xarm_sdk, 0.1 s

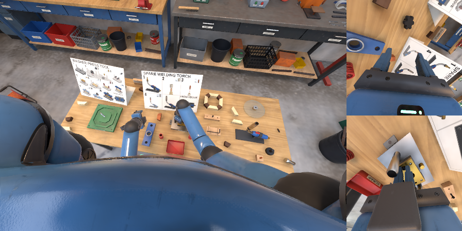R 466 20 62, 0 0 -100, 91 -41 0, 9. L 421 282 137, 63 12 -77, 71 31 63, 65. Base. Camera 91 10 923, 43 7 -90, 17 -99 0
right.set_servo_cartesian([465.7, 19.6, 61.7, -179.9, -0.1, 66.0])
right.set_gripper_position(80)
left.set_servo_cartesian([421.3, 281.8, 136.8, 140.6, 6.3, 108.7])
left.set_gripper_position(586)
base.move(0.0, 0.0, 0.0)

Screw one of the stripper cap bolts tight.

right.set_servo_cartesian([463.5, 21.2, 61.4, -179.9, -0.1, 38.0])
right.set_gripper_position(0)
left.set_servo_cartesian([421.3, 281.8, 136.8, 140.5, 6.4, 108.6])
base.move(0.1, 0.1, 0.0)
